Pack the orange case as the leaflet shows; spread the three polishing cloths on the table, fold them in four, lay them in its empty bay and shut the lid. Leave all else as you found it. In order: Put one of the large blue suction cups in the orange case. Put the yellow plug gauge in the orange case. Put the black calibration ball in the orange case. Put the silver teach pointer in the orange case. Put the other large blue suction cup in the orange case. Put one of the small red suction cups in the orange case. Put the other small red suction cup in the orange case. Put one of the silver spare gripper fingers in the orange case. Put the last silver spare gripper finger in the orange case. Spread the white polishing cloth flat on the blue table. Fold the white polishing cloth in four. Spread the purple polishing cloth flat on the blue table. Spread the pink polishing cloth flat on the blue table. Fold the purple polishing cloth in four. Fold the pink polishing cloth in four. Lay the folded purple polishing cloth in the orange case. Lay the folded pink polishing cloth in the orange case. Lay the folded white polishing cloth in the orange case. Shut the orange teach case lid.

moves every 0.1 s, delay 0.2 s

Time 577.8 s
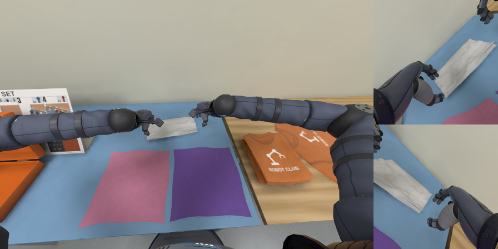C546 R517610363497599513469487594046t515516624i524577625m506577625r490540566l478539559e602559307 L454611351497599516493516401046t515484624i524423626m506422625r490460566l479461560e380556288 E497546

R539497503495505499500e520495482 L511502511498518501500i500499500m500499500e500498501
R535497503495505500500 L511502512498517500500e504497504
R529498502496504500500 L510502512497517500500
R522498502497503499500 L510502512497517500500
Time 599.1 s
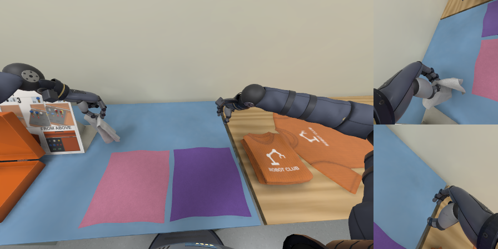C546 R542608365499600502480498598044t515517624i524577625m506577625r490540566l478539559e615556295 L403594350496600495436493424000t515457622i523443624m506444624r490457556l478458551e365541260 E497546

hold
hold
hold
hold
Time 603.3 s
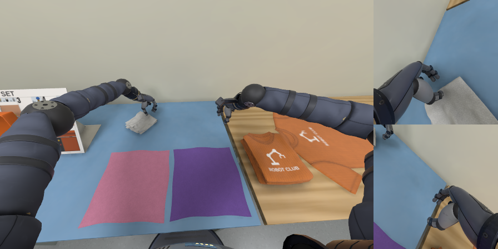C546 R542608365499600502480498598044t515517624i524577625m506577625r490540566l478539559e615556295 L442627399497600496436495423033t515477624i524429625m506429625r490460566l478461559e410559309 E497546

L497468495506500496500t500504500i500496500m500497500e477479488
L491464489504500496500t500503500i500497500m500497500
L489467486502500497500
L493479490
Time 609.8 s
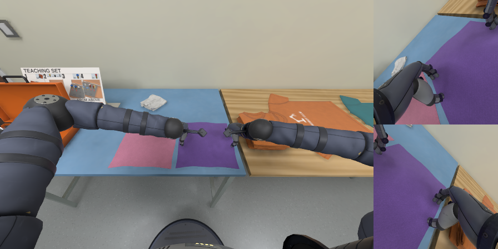C546 R552630347500600501489499599046t515517624i524577625m506577625r490540566l478539559e624564283 L493630348500600501485501401046t515484624i524423625m507423625r490460566l478461559e414556311 E497546

R499503500 L500503500
hold
R500502500
hold
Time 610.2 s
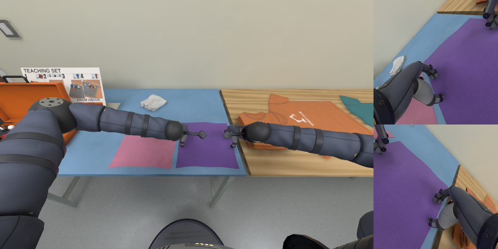C546 R552633347500600501488499599046t515517624i524577625m506577625r490540566l478539559e624565283 L494633348500600501485501401046t515484624i524423625m507423625r490460566l478461559e414558311 E497546

Rt501503500i500499500m500499500 Lt501497500i500501500m500501500
Rt501509499i500496500m500496499r500500498l501500499 Lt501491499i499504499m500504499r500500499l501500499
Rt501514498i499493499m500493498r500500497l501500497 Lt501486498i499507499m500506499r500500497l501500497
Rt501514498i499493499m500493499 Lt501486498i499507499m500506499
Rt501511498i500494499m500494499r500500497l501500497 Lt501489498i500506499m500506499r500500497
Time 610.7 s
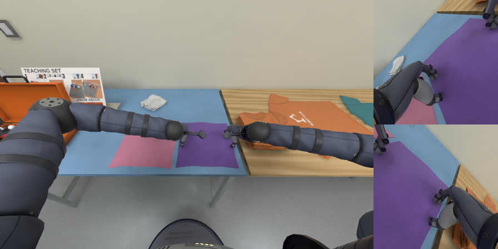C546 R552633347500600501488499599039t515521624i524575625m506575625r490540565l479539559e624565283 L494633348500600501485501401039t515479624i523426625m507425624r490460565l479461559e414558311 E497546

Rt500505499i500496500m500496500r500500497l501500498 Lr500500497l500500498
Rt500500501l500500498 Lt500500501i500503500m500503500l500500498
Rt499497502r500500497l500500498 Lt499503501i500501501m500500501r500500497l500499498
Rt500497501m500500501r500500499 Lt499504501i500500501r500500499l500500499
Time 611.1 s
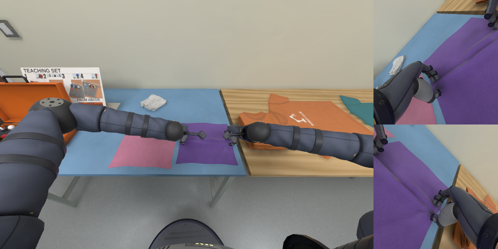C546 R552633347500600501488499599020t516533622i523568624m506568624r490540561l479539555e624565283 L494633348500600501485501401019t516467622i523432624m507432623r490460561l479461556e414558311 E497546

Rt500495501i500501500m500502501r500500502l500500502 Lt499506501i500498501m500498501r500500502l501500502
Rt499492501i501503501m500503501r500500504l500500502 Lt500507502i501497501m500498501r500500504l500500503
Rt499492502m500503501l500500505 Lt500507502m500498501l500500503
Rt499492502r500500502 Lt500507502i501497501m500498501l500500503
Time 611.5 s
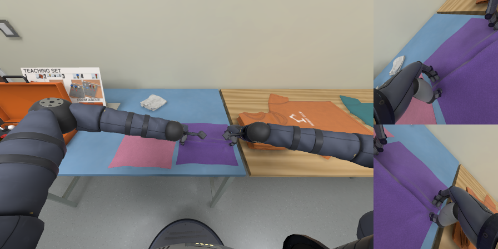C546 R552633347500600501488499599023t516530623i523568625m506568624r490540561l479539555e624565283 L494633348500600501485501401024t515471623i523432625m507431625r491460561l479460555e414558311 E497546

R500502500t500493501i500501500r500500502l500500502 Lt500506501i500497500r500500502l500500502
Rr500500502l500500501 Lt500506501i500498500
Rt500495500 Lt500505500i500499500r500500502l500501501
Rt500504500i500498500m500498500 Lt500497499i500503499m500502499
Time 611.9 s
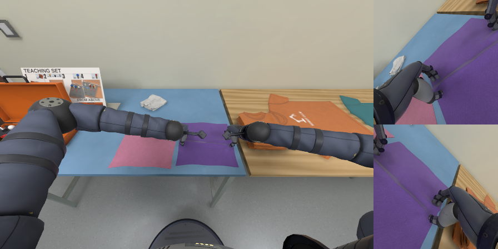C546 R552633347500600501489499599032t515524624i524571625m506571625r490540565l479539559e624565283 L494633348500600501485501401031t515475624i524429626m507429626r491460564l479460559e414558311 E497546

Rt501510498i499495499m500496499r500501499l500500499 Lt501490498i499506499m500505498r499499499l500500499
Rt501516497i499493499m500494498r500500497l501500497 Lt501484497i499508499m499507498r500500497l501500497
Rt501514497i499494499m500494498 Lt501486497i499506499
Rt501509498i500495499r500500497l501501497 Li500504499m500504499r500500497l501499497
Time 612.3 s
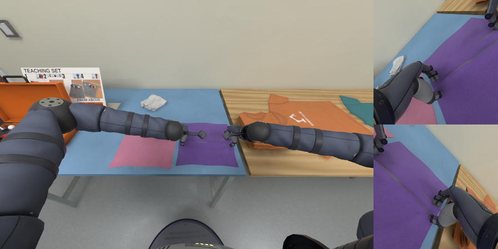C546 R552633347500600501489499599024t515529623i523567625m506568625r490540565l478539559e624565283 L493633348500600501485501401024t515471623i523432625m507433624r490460565l478461559e414558311 E497546

Rt501505499i500496499m500496499r500500497l501500498 Lt500495499i500504499m500503499r500500497
Rt500501500m500498500l500500498 Lt500499500i500502500m500502500r500500497l500500498
Rt500498501i500499500r500500497l500500498 Lt500501501r500500497l500500498
Rt499496502i500501501m500501501l500500498 Lt500504502i500500501m500499501l500500498
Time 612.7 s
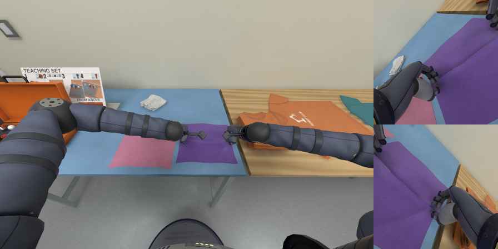C546 R552633347500600501488499599007t516540621i523562624m506562623r491540561l479540555e624565283 L494633348500600501485501401007t516460621i523438624m506438623r490460561l479460555e414558311 E497546

Rt499495502r499501498l500501498 Lt500505502i500499501r500499498l500499498
Rm500501501r499502500l500501500 Lm500499501
Rt500497501r499501501 Lt499503501r499498501l500500501
Rt500497501r500500502l500500502 Lt499503501r499499502l500500502
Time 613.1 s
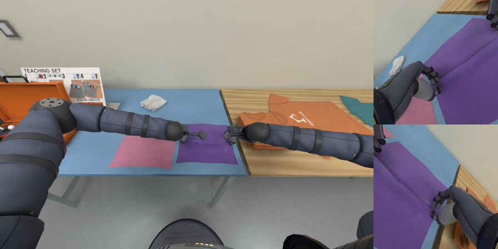C546 R552633347500600501488499599011t516537623i523562624m506562624r490540558l479540553e624565283 L494633348500600501485501401011t516463623i523438624m506438624r491460558l479460553e414558311 E497546

Rr500500503l500499503 Lr500500503l500501503
Rt500502500i500498500m500498500 Lt500498500i500501500m500502500
Rt500507498i500496499m500496499r500501500l501500500 Lt501492498i500504499m500504499r500499500l501500500
Rt501509497i500494499m500495499r500501497l501501498 Lt501490497i500505499m500505499r500499498l501499498
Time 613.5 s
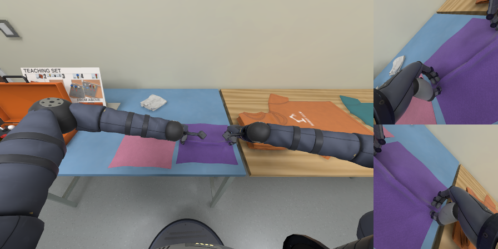C546 R552633347500600501488499599012t516536623i523562625m506563624r490541561l478540555e624565283 L494633348500600501485501401012t515465623i523438625m506437624r490459561l478460555e414558311 E497546

Rt501509497m500495499 Lt501491497i499505499m500505499r500500497
Ri499496499r500501497l500501498 Li499504499r500499497l500499498
Rr500501497l500500498 Lt500497499m500503499l500500498
Rt500505499i499496499m500497499l500501498 Lt500496499i500503499r499499498l500499498
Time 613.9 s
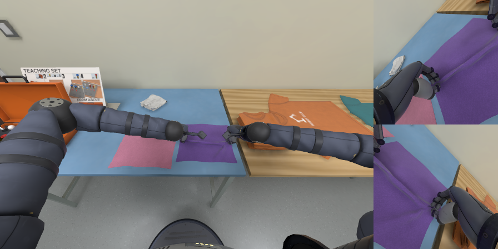C546 R552633347500600501488499599001t516542621i524558624m506558624r490542559l479541554e624565283 L494633348500600501485501401000t516456621i523442624m506443623r490459559l479459554e414558311 E497546

Rl500501498
Li500504499l500499499
Rt500506498i500495499m500496499 Lt500496499m500503499r500499499
Rr500501499
R501500500i499495499 L500499500i499504499
R500498500t500507498 L500497500t500495498
R500495500m499496498 L500495500m500503499
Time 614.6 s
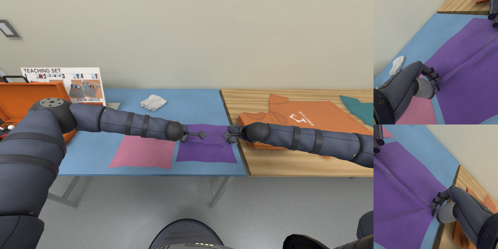C546 R552633347500600501488499599000t516543622i524557624m507557624r490543556l478542551e624565283 L494633348500600501485501401000t516456621i524442624m506443624r490457556l478458551e414558311 E497546

R500492500t501508497i499495498m499496498 L500492500
R500487499m499495498 L499487499
R499483498 L499483498i499505499m500503499e498486499
R499487498 L499487498
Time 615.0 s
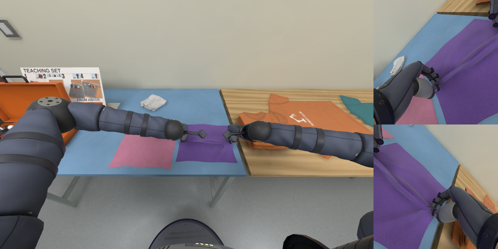C546 R552631347500600501489499599000t516543622i523557625m506557624r490543556l478542551e624564282 L494631348500600501485501401000t516456621i523442624m506444624r490457556l478458551e414557311 E497546

R500494500
Lt500494498m500504498
hold
hold
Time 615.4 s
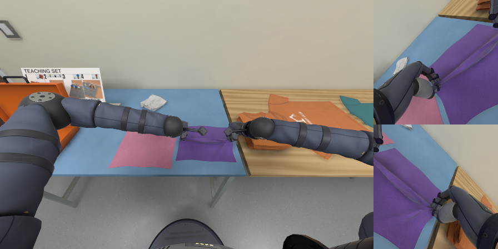C546 R552627346500600501488499599000t516542622i523557624m506556624r490543556l478542551e625563282 L493627347500600501485501401000t516456622i523443625m506444624r490457556l478458551e413554311 E497546

hold
hold
R499496499 L499496499
R499490499500499500500 L499490497500499500500
R499483498500498500500 L499483495
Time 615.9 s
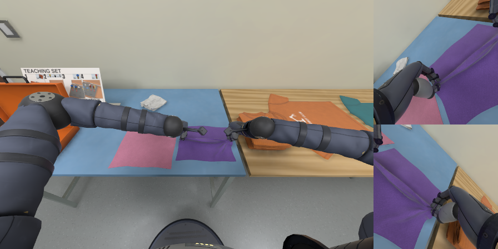C546 R552627346500600501489499599000t516542622i523557624m506556624r490543556l478542551e625563282 L493627347500600501485501401000t516456622i523443625m507444624r490457556l478458551e413553311 E497546

R500478497499498499500 L500478493499499500500
R500472497499498499500 L499472491499498500500
R499467496500497500500e503486496 L499468490e496479496
R499466494 L499466490500499500500e496477495
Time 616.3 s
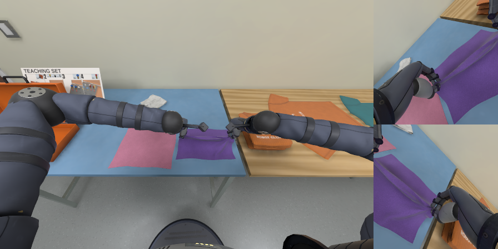C546 R552619346500600500486500599000t516542622i523557624m506556624r490543556l478542551e625561281 L493619345500600500487500401000t516456622i523443625m507444624r490457556l478458551e412550310 E497546

R500466493499499500500 L500466490500499500500e497479495
R500470493 L500469491e496482495
R500475494 L500474493
R500482495 L500481495499500500500
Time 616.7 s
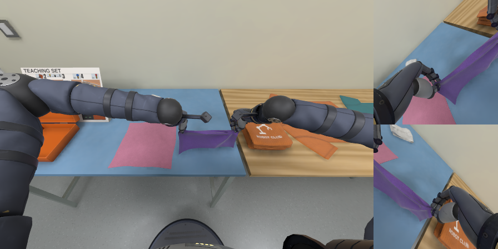C546 R552604343500600500484500599000t516542622i523557624m506556624r490543556l478542551e627555279 L493604341500600501489501401000t516456622i523443625m507444624r490457556l478458551e410541308 E497546

R500487496 L500487496
R500493498 L500493498
hold
R500500500
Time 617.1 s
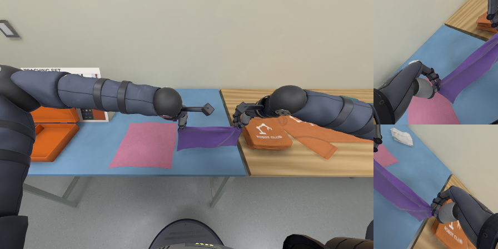C546 R552597341500600500484500599000t516542622i523557624m506556624r490543556l478542551e627553278 L493597339500600500489500401000t516456622i523443625m507444624r490457556l478458551e410537307 E497546

hold
hold
hold
hold
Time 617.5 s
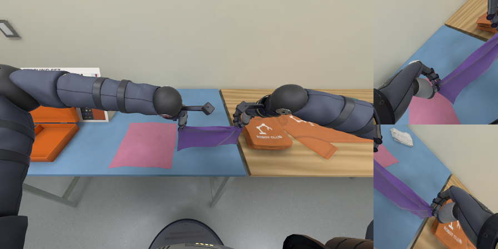C546 R552597341500600500484500599000t516542622i523557624m506556624r490543556l478542551e627553278 L493597339500600500489500401000t516456622i523443625m507444624r490457556l478458551e409536306 E497546

hold
hold
hold
hold
